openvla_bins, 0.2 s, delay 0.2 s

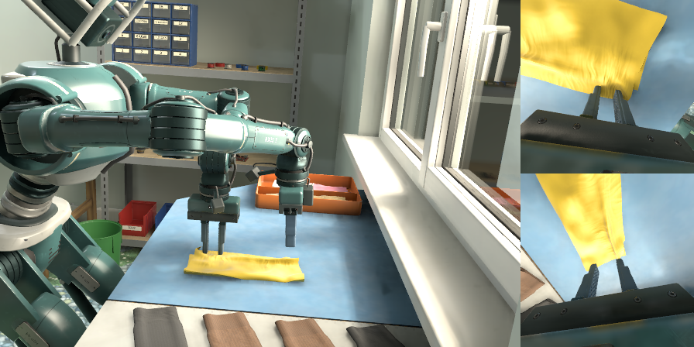R 65 136 1084, 0 96 28, 9 -28 95, 33. L -107 169 1155, -5 96 28, -100 -7 6, 24. Base. Camera 1242, 6 -96 -28

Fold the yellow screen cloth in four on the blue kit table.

128 128 128 128 128 128 76 129 128 128 128 128 128 39 128 128 128
